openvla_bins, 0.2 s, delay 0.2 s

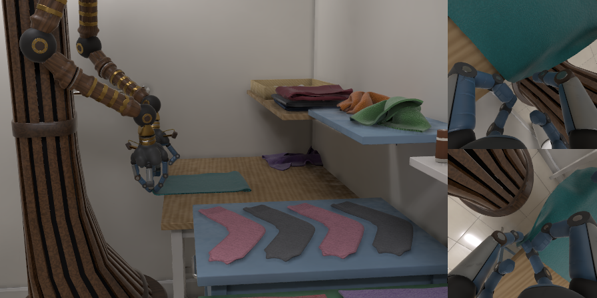R -264 143 1875, 5 93 37, 99 -8 7, 2, tips 0 -10 179, 34 0 132, -2 11 179, -34 0 133. L -280 95 2106, 9 100 -4, 24 -6 -97, 55, tips 0 43 181, 34 0 132, 0 -31 180, -34 0 132. Camera 1282, -1 -98 -20

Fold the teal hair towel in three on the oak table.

128 128 128 128 128 128 23 128 114 133 128 128 128 128 139 131 128 128 128 128 128 128 128 128 128 80 128 127 128 128 128 128 128 124 128 128 128 128
